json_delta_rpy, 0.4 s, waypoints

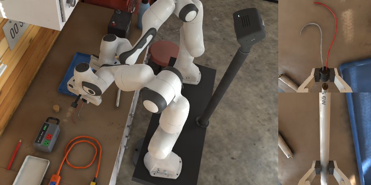R 502 47 64, 4 20 -98, 98 -21 0, 15. L 542 238 63, 0 0 -100, 98 -20 0, 18. Camera 133 1046 1395, 8 -58 -81, -95 -28 11

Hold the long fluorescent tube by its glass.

{"right": {"position": {"x": -0.1, "y": 0.2, "z": 0.1}, "grip": 0.00}, "left": {"position": {"x": -3.3, "y": -19.6, "z": 0.2}, "rotation": {"roll": 0.5, "pitch": 4.4, "yaw": 0.1}, "grip": 0.00}}
